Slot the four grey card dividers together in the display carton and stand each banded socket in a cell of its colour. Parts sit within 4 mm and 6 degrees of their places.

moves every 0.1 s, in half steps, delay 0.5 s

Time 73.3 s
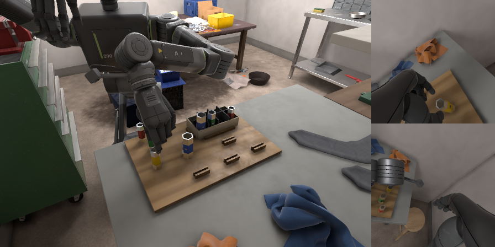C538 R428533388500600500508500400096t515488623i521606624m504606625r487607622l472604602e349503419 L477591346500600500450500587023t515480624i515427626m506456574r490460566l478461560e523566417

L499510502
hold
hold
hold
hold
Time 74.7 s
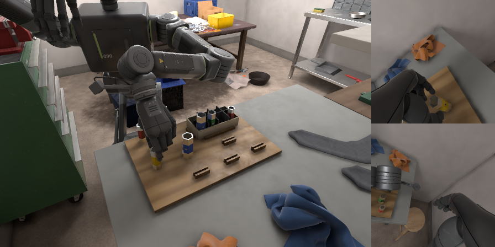C538 R428533388500600500508500400096t515488623i521606624m504606625r487607622l472604602e349503419 L478598346500600500451500587023t515480624i515427626m506456574r490460566l478461560e524569418

Lt500496500i500506500
Lt500496500
Lt500496500i500505500
Lt500499500i500503499
Lt501494499i501507498m500500499r500500499l501500499
Lt501490497i502510496m500500497r500500497l501500497
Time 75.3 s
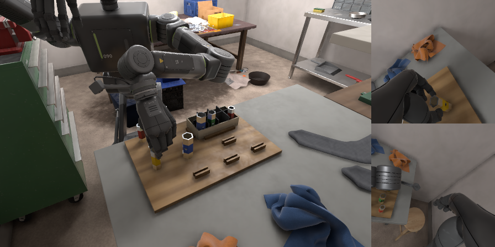C538 R428533388500600500508500400096t515488623i521606624m504606625r487607622l472604602e349503419 L478598346500600500451500587013t515474624i515436625m506456574r490460566l478461560e524569418

L499488502t501488496i502511496
L499468502t501487496i502512496m500500497r500500497
L497438501m500500497r500500497l501499497
L497410501t501488497m500500497e490450487
L509396510m500500497r500500497e497442492
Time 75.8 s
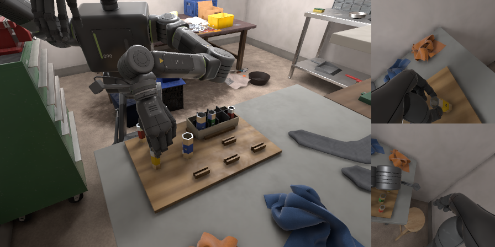C538 R428533388500600500508500400096t515488623i521606624m504606625r487607622l472604602e349503419 L478598346500600500450500587009t515472625i515439625m506456573r490460565l479461559e524569418

L525398527m500500497r500500497l500500498e516444507
L549420546e544450529
L571450562501502498500m500500497r500499497l500500498e572456554
L586480573e587470574
L586494578500502500500m500500497l500499499e584490581
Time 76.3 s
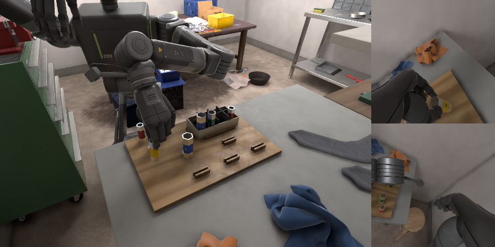C538 R427533388500600500508500400096t515488623i521606624m504606625r487607622l472604602e349503419 L478582347500600500451500587009t515471624i516439625m507456568r490460561l479460555e523561416

L586498578e578506585
L586498578502502501500m500499498r499499499l500499499e570510588
L584498577e565508595
L584498577
L584500577500502500500r500499499l500499499
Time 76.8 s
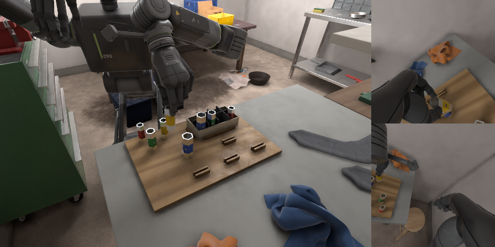C538 R428532388500600500508500400096t515488623i521606624m504606625r487607622l472604602e348503419 L493571360501600500451501587009t515471624i516439625m507456565r491459557l479460552e540552430

L581504573
L565512560
L540522538
L518524519
L504514506
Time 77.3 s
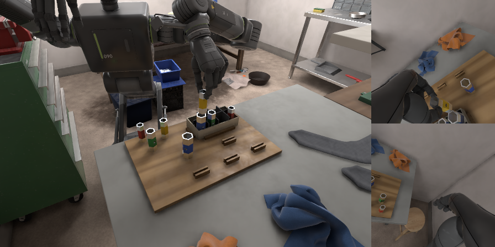C538 R428533388500600500508500400096t515488623i521606624m504606625r487607622l472604602e348503419 L517572381500600500453500588009t515471624i516439625m507455563r490458556l478459551e556555455

hold
hold
hold
L497510501501498498500
L498526499499496497500
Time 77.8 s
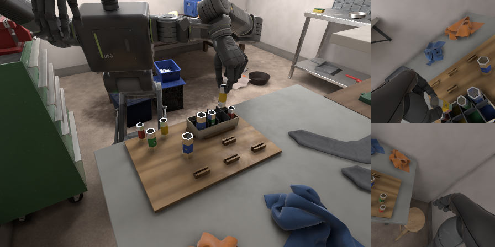C538 R428533388500600500508500400096t515488623i521606624m504606625r487607622l472604602e348504419 L527576390500600500453500588009t515471624i516439625m507455563r490458556l478458551e560556470

L498548499
L500558500
L499564502
L498560504
L498548504
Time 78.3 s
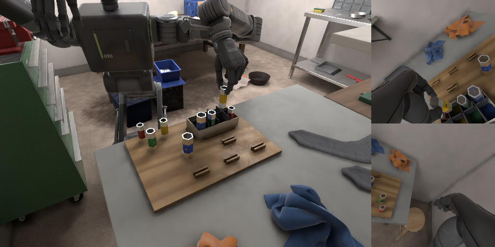C538 R428533388500600500508500400096t515488623i521606624m504606625r487607622l472604602e348503419 L527578389500600500452500588009t515471624i516439625m507455563r490458556l478458551e560556471

L498532504
L497514501
hold
hold
hold
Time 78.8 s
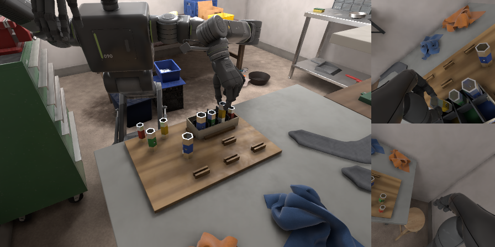C538 R428533388500600500508500400096t515488623i521606624m504606625r487607622l472604602e348503419 L527593389501600500451501587009t515471624i516439625m507455563r490458556l478458551e561559474

Lt501494499i501506499
Lt501500500i500501500
Lt500501500i500499500
L499496502t500502500i500499500
Lt500502500i500498500
Lt500503500i500497500
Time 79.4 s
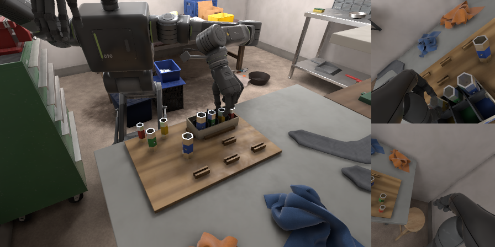C538 R428533388500600500508500400096t515488623i521606624m504606625r487607622l472604602e348503419 L527597389501600500451501587010t515471624i516439625m507455563r490458556l478458551e561559475

Lt500503500i500497500
L497492501t500501500i500495500m500501503r500501502l500501502
L493476501500502500500m500501506r500501504l500501503
L483460499500506500500t500499500i499497500r500503505l501502506
L456448491500516500500m500500506r500501506l500501503
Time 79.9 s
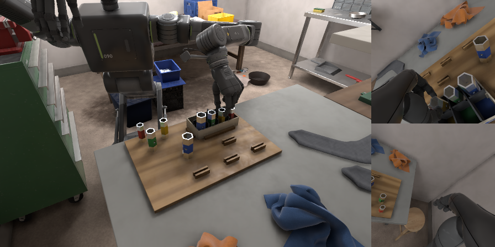C538 R428533388500600500508500400096t515488623i521606624m504606625r487607622l472604602e348503419 L527596389501600500451501587014t515475624i516437626m507455563r490458556l478458551e561559475

L424452484500528500500m500500502e488492444
L402468478500536500500m500500502r500499503l500500502
L394486477500540500500m499500502r500500502
L393496479500540500500r500500502
L392498478500540500500m500500502r500500502l500500502
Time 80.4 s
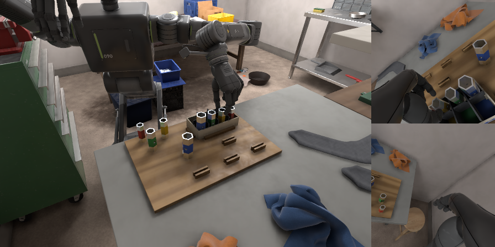C538 R428533388500600500508500400096t515488623i521606624m504606625r487607622l472604602e348503419 L524590388501600499456501590017t515475624i515431626m507456569r490460561l478460555e561559472

L392496478500540500500m500500502
L392496476500540500500m500500502r500500501e463502426
L394496477499540502500m500500502l501500501e460500432
L394498477499540502500
L396502478502540501500
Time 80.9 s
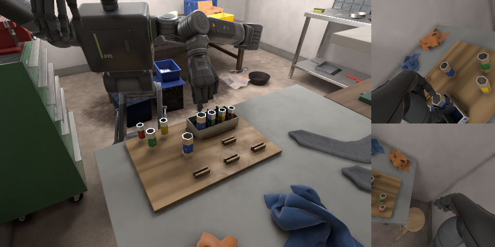C538 R428533388500600500508500400096t515488623i521606624m504606625r487607622l472604602e348503419 L501586383501600500484501599017t515475624i515431626m506456572r490460565l478460557e555559454

L403508481500536500500
L431520487500526500500l500501500
L463528494499514502500
L487520499
hold
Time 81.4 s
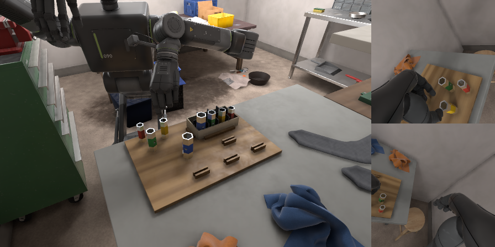C538 R428533388500600500508500400096t515488623i521606624m504606625r487607622l472604602e349503419 L475586377500600500519500598017t515475624i515431626m506457574r490460566l479460559e544560436

hold
hold
L499512502
L499526502
L499534502
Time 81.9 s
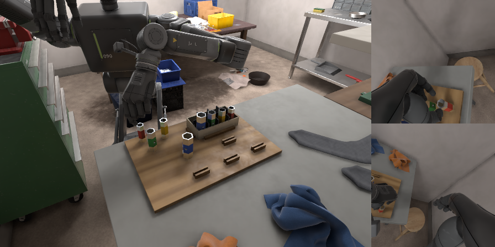C538 R428533388500600500508500400096t515488623i521606624m504606625r487607622l472604602e349503419 L463591374500600500534500594017t515475624i515431626m506457574r490460566l479461559e540564430

L499528502
L499518502
hold
hold
hold
